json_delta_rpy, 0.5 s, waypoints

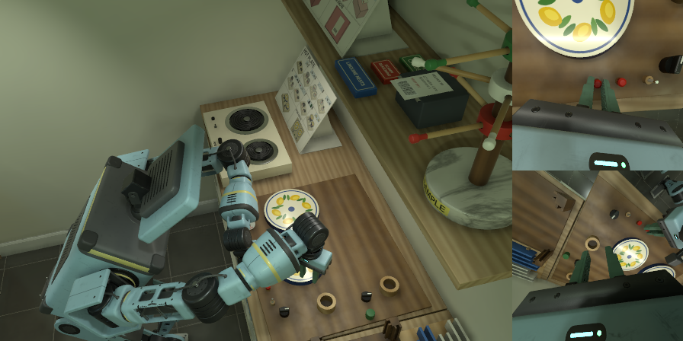R 644 -177 240, 0 1 -100, -87 49 0, 29. L 504 -37 34, 34 0 -94, 1 -100 0, 14. Base. Camera 581 -938 1420, -6 71 -70, 100 2 -6

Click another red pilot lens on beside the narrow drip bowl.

{"right": {"position": {"x": -12.4, "y": 9.5, "z": -14.7}, "rotation": {"roll": -2.1, "pitch": -0.3, "yaw": 6.7}}, "left": {"position": {"x": -0.2, "y": 0.5, "z": 10.7}, "grip": 0.00}, "base": {"forward": 0.2, "left": 0.2, "turn_left": 0.0}}
